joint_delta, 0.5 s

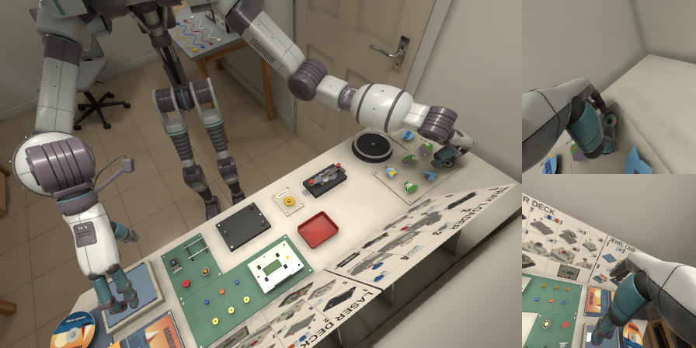R joints 59 20 -37 93 25 -93 35, 798 -92 292, 0 0 -100, 100 0 0, 119, tips 21 -14 152, 30 130 154, 6 130 155. L joints 36 34 25 53 -21 -76 64, 571 895 20, 0 3 -100, 16 -99 -3, 16, tips 24 -33 133, 26 -83 135, 8 -55 83. Torso joints 568. Base. Camera 1064 196 849, -61 5 -79, 21 97 -11

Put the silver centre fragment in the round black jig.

L500501501508501492495498t500499500i500503499m500501501 B500500500
